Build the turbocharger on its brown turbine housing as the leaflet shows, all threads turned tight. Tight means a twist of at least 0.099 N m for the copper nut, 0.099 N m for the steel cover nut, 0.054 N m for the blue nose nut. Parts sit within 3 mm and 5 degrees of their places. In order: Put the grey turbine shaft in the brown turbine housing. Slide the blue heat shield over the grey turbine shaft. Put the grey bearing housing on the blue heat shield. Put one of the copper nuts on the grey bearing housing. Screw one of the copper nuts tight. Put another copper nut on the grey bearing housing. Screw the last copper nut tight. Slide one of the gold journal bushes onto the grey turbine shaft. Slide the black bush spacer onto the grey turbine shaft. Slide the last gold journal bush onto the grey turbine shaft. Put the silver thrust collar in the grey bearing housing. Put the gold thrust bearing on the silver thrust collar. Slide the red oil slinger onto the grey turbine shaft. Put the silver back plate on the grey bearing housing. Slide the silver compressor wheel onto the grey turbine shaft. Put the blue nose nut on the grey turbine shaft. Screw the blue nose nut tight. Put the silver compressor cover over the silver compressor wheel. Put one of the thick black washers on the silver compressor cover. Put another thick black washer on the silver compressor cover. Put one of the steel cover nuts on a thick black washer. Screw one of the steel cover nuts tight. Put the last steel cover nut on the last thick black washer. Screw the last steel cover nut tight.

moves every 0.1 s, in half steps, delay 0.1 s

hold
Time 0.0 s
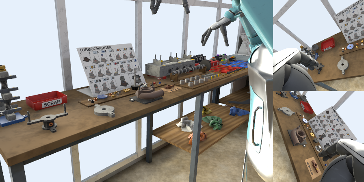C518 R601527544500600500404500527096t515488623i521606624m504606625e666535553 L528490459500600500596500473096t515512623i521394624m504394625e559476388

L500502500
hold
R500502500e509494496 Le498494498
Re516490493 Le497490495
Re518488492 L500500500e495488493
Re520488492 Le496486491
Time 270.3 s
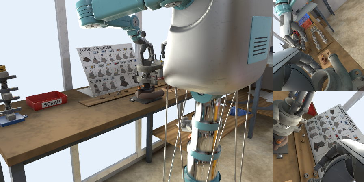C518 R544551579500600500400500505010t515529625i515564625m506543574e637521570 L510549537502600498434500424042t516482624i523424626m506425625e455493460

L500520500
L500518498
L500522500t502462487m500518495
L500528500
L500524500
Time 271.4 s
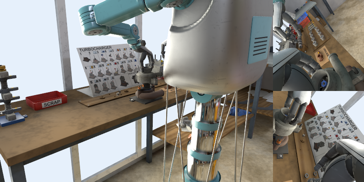C518 R544551579500600500400500505011t515529625i515565625m506543574e637521570 L510559537503600498435500424043t515482624i523424626m506425625e457499460

Rt500496500 Lt500501500i500499500m500499500
Lt500501500i500498500m500498500
Lt500501500i500498500m500498500
Lt500502500i500497500m500497500
L500500498t500508500i500492500m500492500
Lt499510500i500489500m500488500
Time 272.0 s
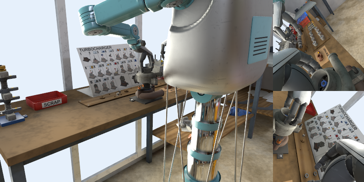C518 R544551579500600500400500505016t515525625i515568625m506543574e637521570 L510560537503600498434500424050t516486625i524420626m506421626e457499460

Lt499508500i500493500m500492500
Lt500503500i500498500m500498500
R498504502 L500492500
R490514506 L500480500
R479528512500502500500 L495466497500498500500
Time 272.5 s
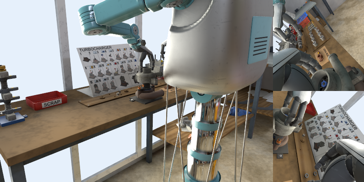C518 R543551579500600500400500505016t515525625i515568625m506543574e636521570 L510558537503600498434500425067t515494625i524412626m506413626e457498460

R465546521500504500500 L487454493500494500500e486468489
R451564528500504500500 L468450477500486500500
R442578532500506500500 L442452457500474502500
R439584536502506500500 L421462440502464502500
R437584538502506500500 L407478429502458502500
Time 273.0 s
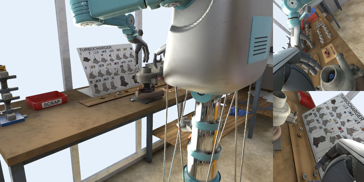C518 R532567586500600499400500509016t515525625i515568625m506543574e626527568 L501546531502600499446500416066t515494625i524412626m506413626e452491452

R446580531 L401492426500456500500
R462572523502504500500 L399504425500456500500
R479556514 L407514429500458502500
R493540505 L419526438499462504500
R500524502 L440528454500472502500
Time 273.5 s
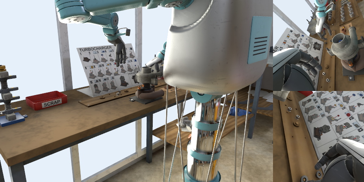C518 R521586592501600500401501512016t515525625i515568625m506543574e611532565 L475547511501600500483500401066t515494625i524412626m506413626e450488421

L459522471500482502500
R500502500 L479512485500490502500
L491506494
hold
hold
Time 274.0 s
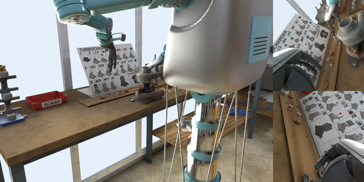C518 R521588592500600500401500512016t515525625i515568625m506543574e611533564 L468551505500600500495500400066t515494625i524412626m506413626e452487412

hold
R500508500
R500518500
R500526498500500502500
R502530498
R502526498
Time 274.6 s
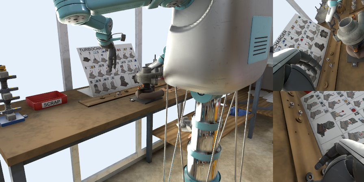C518 R521592592500600500401500512016t515525625i515568625m506543574e610533563 L468551505500600500495500400066t515494625i524412626m506413626e452488412

R500518500t500504500i500498500
R500510502t500507500i500496500
hold
Rt500506500i500496500
Rt500505500i500496500
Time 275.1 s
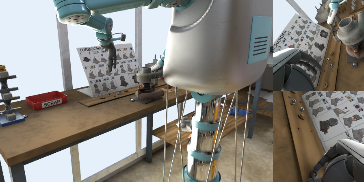C518 R521596592500600500401500512009t515530625i516565625m506543574e610534562 L468551505500600500495500400066t515494625i524412626m506413626e452487412

Rt500505500i500495500
Rt500503499i500498499
Rt500507497i500495498m500500498
R500500500i501495498m500500497
R500488500t501508498i501493499m500500497
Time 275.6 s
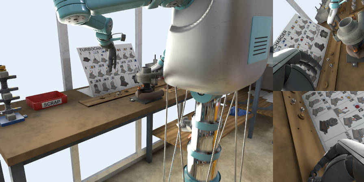C518 R521596592500600500401500512005t515533624i515563625m506543573e610534562 L468551505500600500495500400066t515494625i524412626m506413626e452488412

R498472498500498500500t501507499m500500497
R494454490500492500500m500500497
R488440479500482500500i501493498m500500497
R479424463500468500500
R472412449500458500500m500500497
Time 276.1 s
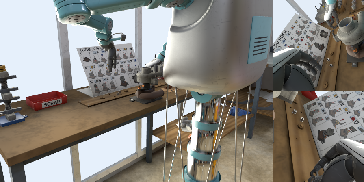C518 R520584589499600500400499502005t515533625i516563626m506543568e611532564 L468551505500600500495500400066t515494625i524412626m506413626e452488412

R463412433500452500500
R456420421498448498500
R450430411498446498500m500501498
R446440407498448500500 L500500500
R446458407498452500500
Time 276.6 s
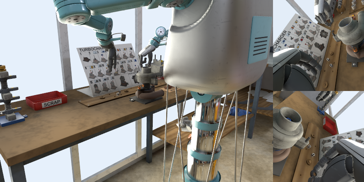C518 R508563568500600500410500457005t515533625i516562625m506544565e600526569 L468551505500600500495500400066t515494625i524412626m506413626e452488412

R451476412500458500500
R463492433500468500500
R475504456498478500500
R487514477
R496520491500496502500
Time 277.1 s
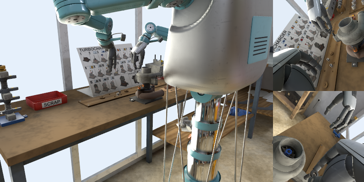C518 R498559550500600500427500432006t515533625i516562625m506544564e584523566 L468551505500600500495500400066t515494625i524412626m506413626e452488412

R500514500
hold
hold
Rt502507498
R500502500
R502506500
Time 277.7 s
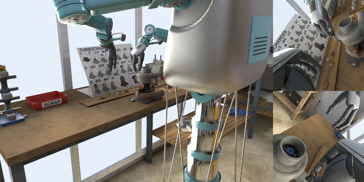C518 R498562550499600500427499431006t515533625i516562625m506544564e584524565 L468551505500600500495500400066t515494625i524412626m506413626e452488412

R504510501
R504514501
R502516500
R500520500
R500520500
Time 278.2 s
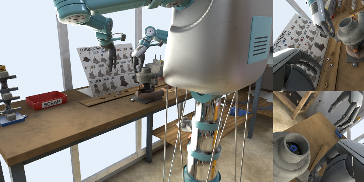C518 R499565550499600500427499431006t515533625i516562625m506544564e584525565 L468551505500600500495500400066t515494625i524412626m506413626e452488412

R500514500
hold
hold
hold
Rt501503499i500497499
Rt500501500i500500501
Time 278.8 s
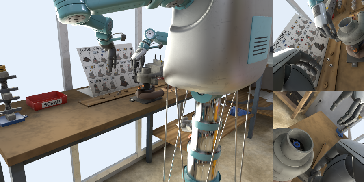C518 R499567550499600500427499431006t516533625i516562625m506544564e585526564 L468551505500600500495500400066t515494625i524412626m506413626e452488412

Rt500499500i500501500
Rt500498500i500501500
Rt500498500i500502499
Rt500497500i500503500
Rt500494500i500505500m500499503
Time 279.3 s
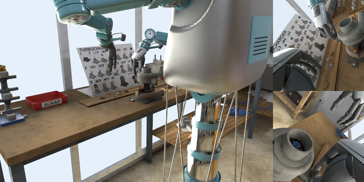C518 R499567550499600500427499431009t515530625i516565625m506544564e585526564 L468551505500600500495500400066t515494625i524412626m506413626e452488412

Ri500503500m500499505
Rm500500506
Rm500500506
Rm500500502
Rm500500502
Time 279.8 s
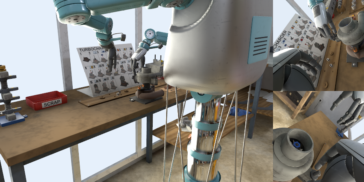C518 R499567550499600500427499431016t515525625i516569626m506544570e585526564 L468551505500600500495500400066t515494625i524412626m506413626e452488412

R500492500m500500502
R500480500
R501466506500502500500m500500502
R506460520500506498500i499500500
R513470546500516500500
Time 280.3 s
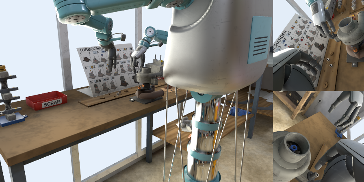C518 R499563550499600500427499432016t515525625i516569626m507543573e585525565 L468551505500600500495500400066t515494625i524412626m506413626e452488412

R522492578500526500500
R529512604500534500500
R532526617500538500500
R534534620500540500500
R534536620500540498500
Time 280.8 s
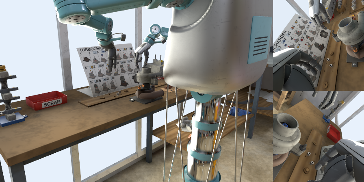C518 R505562572500600500412499452016t515525625i515569626m507543574e593523570 L468551505500600500495500400066t515494625i524412626m506413626e452488412

R530542615500540498500
R529554604502542500500
R521570574502538500500
R511580535502528500500
R501574506500516500500
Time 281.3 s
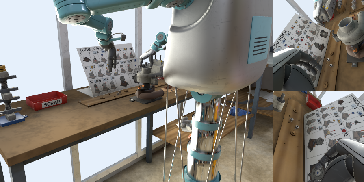C518 R513576600500600499401500487016t515525625i515569626m507543574e597523571 L468551505500600500495500400066t515494625i524412626m506413626e452488412

R497554497500508500500
R498530498
R500514498502500500500
hold
hold
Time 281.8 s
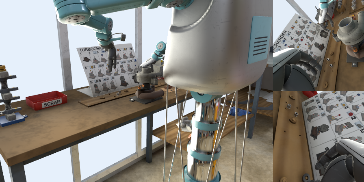C518 R513588601500600499400500495016t515525625i515569626m507543574e595527568 L468551505500600500495500400066t515494625i524412626m506413626e452488412

hold
hold
R500508500
R500518498
R500524498
R500528498
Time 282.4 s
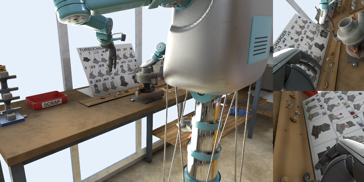C518 R513590601500600500400500495016t515525625i515569626m507543574e595527567 L468551505500600500495500400066t515494625i524412626m506413626e452488412

R500524498
R500518500t500504500i500496500
R500510500t500506500i500494500
Rt500506500
Rt500505500i501494500
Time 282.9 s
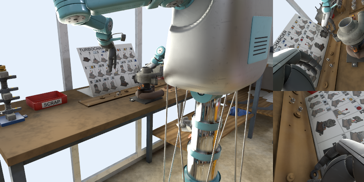C518 R513595601500600500400500495012t515528625i515566626m507543574e593528566 L468551505500600500495500400066t515494625i524412626m506413626e452488412

Rt500505500i501494500
Rt500502499i501497499
Rt500506498i501494498m500500498
Rt501507497i501493497m500500497
R500498500t500508498m500500497
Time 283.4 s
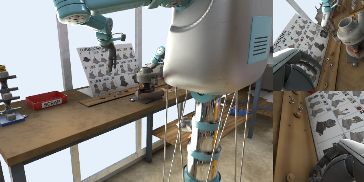C518 R513595601500600500400500495007t515531625i516562626m507543574e593528566 L468551505500600500495500400066t515494625i524412626m506413626e452488412

R500486500m500500497
R500470500m500500497
R500450490500496500500m500500497
R502432480500490500500
R505410466500484500500t501507498m500500497
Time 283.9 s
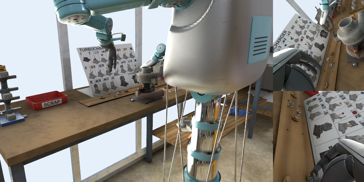C518 R513587599500600500400500493006t515532624i516561625m507544569e598527568 L468551505500600500495500400066t515494625i524412626m506413626e452488412

R505392456500480500500
R505384450498476500500
R505382448498476500500m500501498
R507386438498474500500
R508400424498474500500
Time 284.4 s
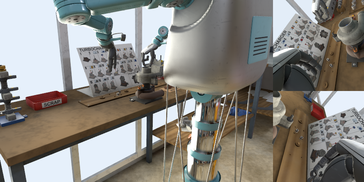C518 R514561589500600500403500476006t516532624i516562625m507544566e603523573 L468551505500600500495500400066t515494625i524412626m506413626e452488412

R511428402498474500500
R513458382498472500500
R513482372498474500500
R514498370498476500500
R513516372498476500500
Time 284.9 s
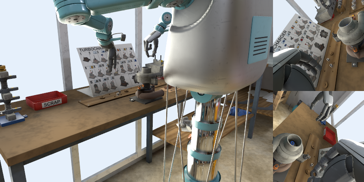C518 R517545562500600500412500453006t516532624i516562625m507545565e604522573 L468551505500600500495500400066t515494625i524412626m506413626e452488412

R514530376498474500500
R512546388500476500500
R510556404500478500500
R507552430498484500500
R505540456498490500500
